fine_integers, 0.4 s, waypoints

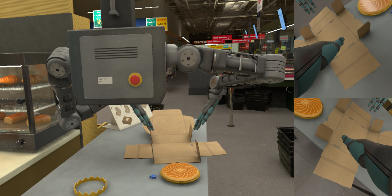R 371 -415 968, 0 -38 -92, 1 92 -38, 28, tips 56 104 74, 26 141 100, 5 153 102, -17 145 97. L 370 24 969, 0 40 -92, 0 92 40, 28, tips 56 -104 74, 26 -141 101, 4 -154 102, -17 -145 97. Base. Camera -914 -175 1344, 98 9 -17, 8 -100 -4
37125,-41459,96816,-102,-30796,6128,2816,5550,10396,7446,2633,14084,10036,454,15342,10190,-1746,14506,9725,36999,2380,96892,21,30738,6403,2844,5588,-10374,7408,2638,-14067,10055,432,-15369,10187,-1741,-14516,9713,0,0,0

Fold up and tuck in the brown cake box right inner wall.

36983,-41499,96781,-100,-30783,6130,2787,5565,10369,7385,2718,14347,9687,433,15294,10221,-1748,14477,9694,36858,2339,96842,26,30759,6401,2769,5584,-10340,7413,2636,-14388,9632,403,-15343,10117,-1741,-14439,9708,3392,-395,22
